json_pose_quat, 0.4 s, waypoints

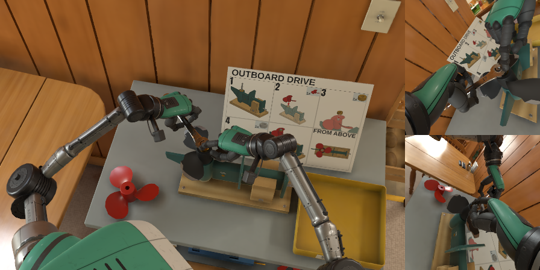R 540 21 221, 2 19 -98, 14 97 19, 0, tips 33 78 95, 29 112 120, 6 40 64, -10 38 59, -22 37 55. L 596 160 221, 16 -14 -98, -81 55 -21, 5, tips 17 -32 107, 18 -59 109, 6 -45 63, -10 -43 56, -22 -42 51. Base. Camera -72 -208 1417, 47 22 -86, 42 -91 -1
{"right": {"position": [0.540, 0.021, 0.221], "rotation": [0.004, 0.072, 0.993, 0.094], "gripper": 0.000, "thumb": [0.033, 0.078, 0.095], "index": [0.029, 0.112, 0.120], "middle": [0.006, 0.040, 0.064], "ring": [-0.010, 0.038, 0.059], "little": [-0.022, 0.037, 0.055]}, "left": {"position": [0.596, 0.160, 0.221], "rotation": [0.039, -0.462, 0.881, -0.098], "gripper": 0.005, "thumb": [0.017, -0.032, 0.107], "index": [0.018, -0.059, 0.109], "middle": [0.006, -0.045, 0.063], "ring": [-0.010, -0.043, 0.056], "little": [-0.022, -0.042, 0.051]}, "base": [0.000, 0.000, 0.000]}

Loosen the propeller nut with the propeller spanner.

{"right": {"position": [0.541, 0.021, 0.214], "rotation": [0.003, 0.071, 0.994, 0.085], "thumb": [0.032, 0.078, 0.095], "index": [0.029, 0.105, 0.123], "middle": [0.006, 0.041, 0.063], "little": [-0.021, 0.037, 0.055]}, "left": {"gripper": 0.000, "thumb": [0.017, -0.038, 0.104], "index": [0.020, -0.049, 0.103], "middle": [0.006, -0.044, 0.063]}}
